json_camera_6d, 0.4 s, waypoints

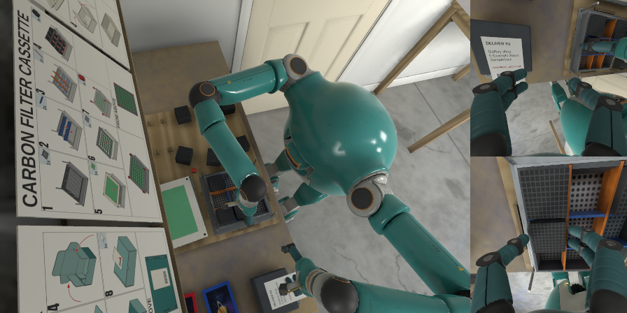R 26 182 962, -10 41 91, -30 -88 37, 62, tips 0 -40 146, 12 39 147, -12 39 147. L 150 303 785, -24 10 97, -24 -97 4, 67, tips 0 43 145, 12 -42 147, -12 -42 147. Base. Camera 1004, 11 -41 -91
{"right": {"position": [0.026, 0.182, 0.962], "rotation": [-0.950, 0.232, -0.208, -0.295, -0.882, 0.367], "gripper": 0.062, "thumb": [0.000, -0.040, 0.146], "index": [0.012, 0.039, 0.147], "middle": [-0.012, 0.039, 0.147]}, "left": {"position": [0.150, 0.303, 0.785], "rotation": [-0.941, 0.218, -0.257, -0.236, -0.971, 0.043], "gripper": 0.067, "thumb": [0.000, 0.043, 0.145], "index": [0.012, -0.042, 0.147], "middle": [-0.012, -0.042, 0.147]}, "base": [0.000, 0.000, 0.000]}

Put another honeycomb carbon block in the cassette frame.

{"right": {"position": [0.027, 0.179, 0.956], "rotation": [-0.950, 0.227, -0.216, -0.295, -0.881, 0.370], "gripper": 0.067, "thumb": [0.000, -0.043, 0.145], "index": [0.012, 0.042, 0.146], "middle": [-0.012, 0.042, 0.147]}, "left": {"position": [0.150, 0.303, 0.785], "rotation": [-0.941, 0.212, -0.263, -0.233, -0.971, 0.048], "gripper": 0.067, "thumb": [0.000, 0.042, 0.146], "index": [0.012, -0.042, 0.147], "middle": [-0.012, -0.042, 0.147]}, "base": [0.000, 0.000, 0.000]}
